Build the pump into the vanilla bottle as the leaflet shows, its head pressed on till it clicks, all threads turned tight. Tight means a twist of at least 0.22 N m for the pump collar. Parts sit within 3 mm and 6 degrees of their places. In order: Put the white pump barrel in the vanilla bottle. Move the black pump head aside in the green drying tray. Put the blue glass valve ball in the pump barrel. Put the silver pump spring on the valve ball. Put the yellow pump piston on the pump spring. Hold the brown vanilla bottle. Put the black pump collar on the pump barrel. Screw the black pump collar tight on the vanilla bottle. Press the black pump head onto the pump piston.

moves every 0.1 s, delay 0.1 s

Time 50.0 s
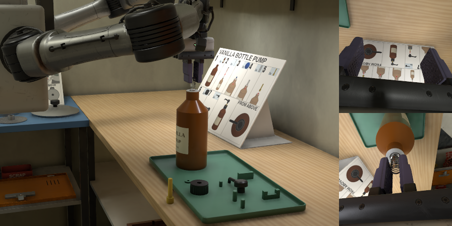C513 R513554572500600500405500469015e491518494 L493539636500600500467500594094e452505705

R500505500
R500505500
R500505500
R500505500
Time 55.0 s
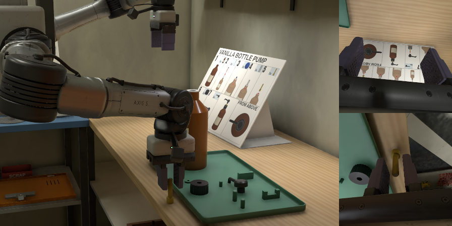C513 R499603511500600500405500469025e441539456 L493539636500600500467500594094e452505705

hold
hold
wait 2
R500500500500500500497
R500492501
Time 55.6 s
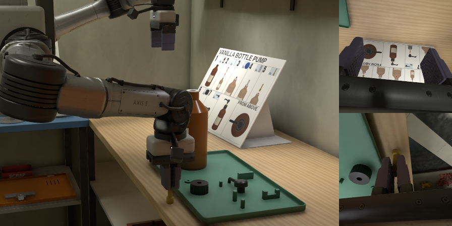C513 R499603511501600500405501469009e441539456 L493539636500600500467500594094e452505705

R500478503500500501500
R500464509
R499455517
R499452525
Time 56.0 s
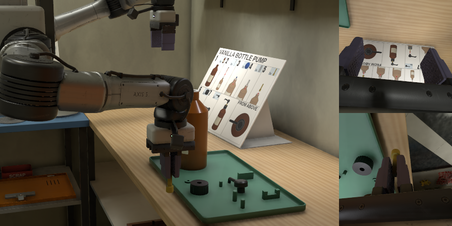C513 R499595513500600500405500469009e440538456 L493539635500600500467500594094e452505705

R499453529
R499454532
R499454533
R498455534e534485516
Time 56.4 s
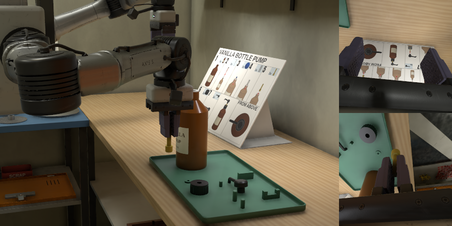C513 R498574524500600500405500469009e449536459 L493539636500600500467500594094e452505705

R498456535e535480518
R499456536e535476520
R500458536
R501459538
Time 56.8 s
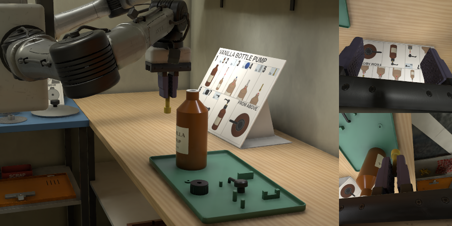C513 R497555539500600500405500469009e464528467 L493539636500600500467500594094e452505705

R504461540
R510469542
R517479545
R524496542
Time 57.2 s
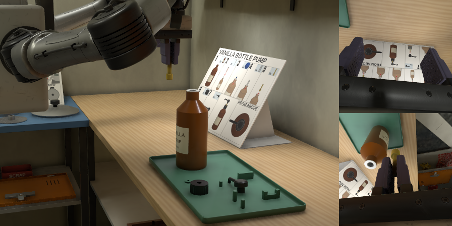C513 R498540553500600500405500469009e479517480 L493539635500600500467500594094e452505705

R529515535e524495529
R527524523
R520522513
R512516505
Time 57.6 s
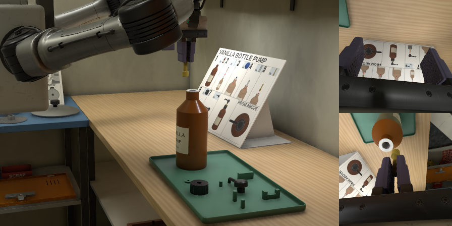C513 R508541570499600500405499469009e489514494 L493539636500600500467500594094e452505705

R506509502
R503504501
R501502500500500499500
hold
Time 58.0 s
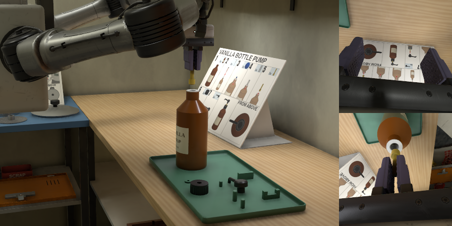C513 R513547572499600500405499469009e491515495 L493539635500600500467500594094e452505705

hold
hold
R500501500
R500503500
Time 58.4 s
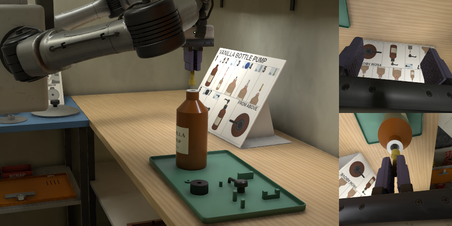C513 R513547572500600500405500469009e491516495 L493539636500600500467500594094e452505705

R500504500
R500505499
R501506499
R501506499
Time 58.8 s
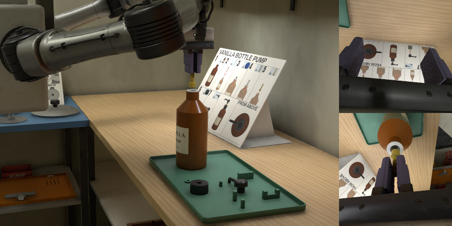C513 R513549572500600500405500469009e491516495 L493539636500600500467500594094e452505705

R500505500
R500505500
R500506500
R500506500
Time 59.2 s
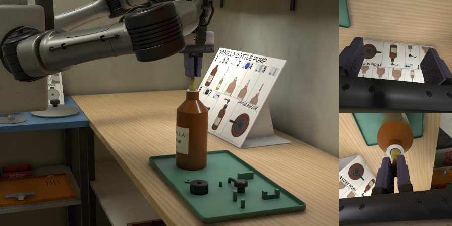C513 R513551572500600500405500469009e491517495 L493539636500600500467500594094e452505705

R500506500
R500506500
R500505500
R500504500
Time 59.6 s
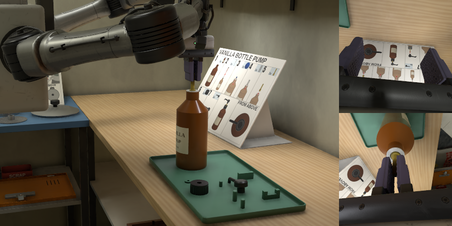C513 R513554572500600500405500469009e491519494 L493539636500600500467500594094e452505705

R500503500
hold
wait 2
R500500500500500500540
R500500500500500500540
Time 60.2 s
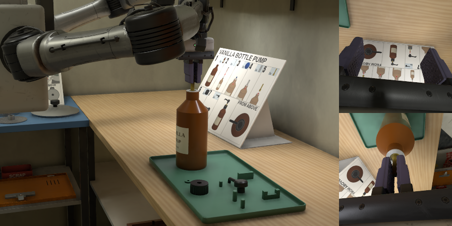C513 R513555572500600500405500469009e491519494 L493539636500600500467500594094e452505705

R500500500500500500540
R500500500500500500540
R500500500500500500537
hold
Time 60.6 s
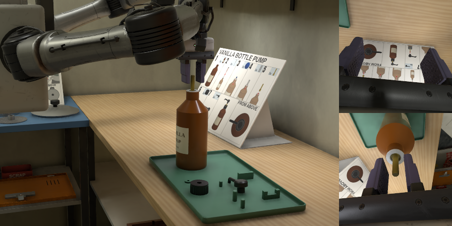C513 R513555572500600500405500469033e491519494 L493539636500600500467500594094e452505705

hold
hold
hold
hold
R501496498 L500504496501502496500
